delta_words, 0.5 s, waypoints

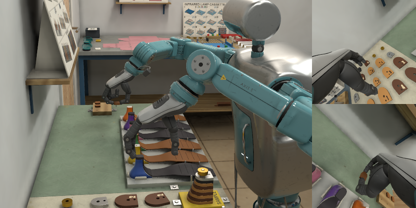R -141 500 1453, -1 100 0, -99 -1 -12, 10, tips 17 29 107, 18 64 108, 7 44 64. L 1 395 836, 0 100 0, 99 0 12, 80, tips 15 1 125, 24 -94 125, 7 -94 125. Base. Camera 602, 1 32 95, 100 -2 0

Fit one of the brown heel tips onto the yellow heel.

R right 55 down 1 near 180 tipaway 0 close 10t500503499i500497499m500500500 L right 0 open 1t500500500i500500500m500500500 B500500500
